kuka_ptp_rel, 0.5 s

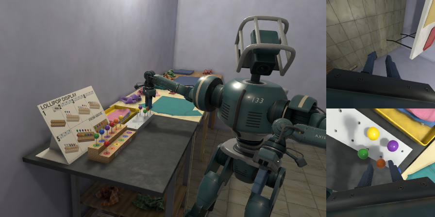R joints -64 40 96 79 -114 107 -44, -49 -714 107, 0 1 -100, -36 -93 -1, 40. L joints 95 65 -89 141 61 -83 -12, 409 217 181, 57 0 -82, 82 1 57, 28. Torso joints 355. Base. Camera 1122 424 659, -72 -62 -33, -67 74 7

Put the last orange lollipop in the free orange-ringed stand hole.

R: PTP_REL {A1 1.62, A2 -1.06, A3 -3.55, A4 -0.54, A5 -0.79, A6 -3.15, A7 -0.41}
